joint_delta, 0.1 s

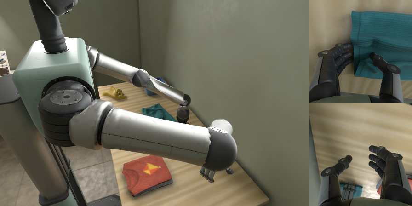R joints 82 32 -114 79 -55 -8 -61, 597 -222 124, 14 0 -99, -93 -33 -13, 42, tips 0 -31 145, 23 29 147, 0 29 147, -23 28 147. L joints 61 5 -90 33 -63 -14 33, 600 110 19, 1 0 -100, -14 99 0, 44, tips 0 32 145, 23 -30 147, 0 -30 146, -23 -30 147. Torso joints 915. Base. Camera 151 -612 897, 28 77 -57, 94 -34 0

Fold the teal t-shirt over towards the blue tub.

R500499500497500501499501t500500500i500500500m500499500r500501500 L497499499495505503496499t500499500i500501500m500500500r500500500 B500500500
